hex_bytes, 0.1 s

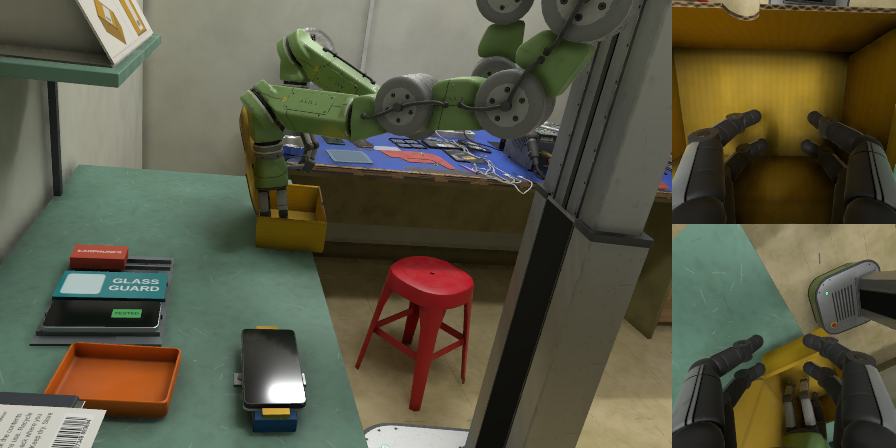R -57 394 1307, 4 99 -13, 94 -9 -33, 43, tips 19 -30 146, 18 29 147, -18 31 147, -18 -31 146. L -64 477 1125, 18 98 2, 9 0 -100, 51, tips 19 33 146, 18 -33 147, -18 -27 145, -18 29 144. Base. Camera 1336, 5 38 92, 99 -13 0

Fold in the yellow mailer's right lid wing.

8497DE7F27BC7B5940A438008008008008008008008008008008008008008008008008008009878008008008008008008007EC80480080E805800800800
